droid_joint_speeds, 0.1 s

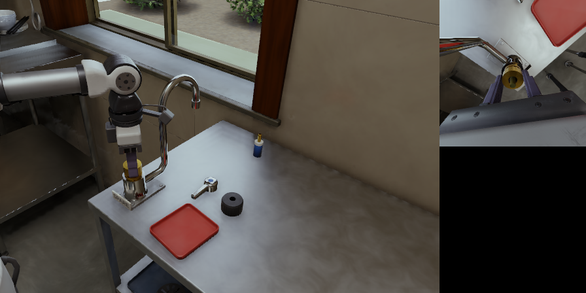R joints -93 109 83 111 70 89 10, 607 256 95, -1 0 -100, -49 -87 0, 41. Torso joints 532. Base. Camera 306 -305 584, 60 56 -57, 71 -70 5

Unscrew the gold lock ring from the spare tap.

[0.01, 0.11, 0.08, -0.02, -0.08, -0.11, -1.01, 0.53, 0.000, 0.000, 0.000, 0.00]
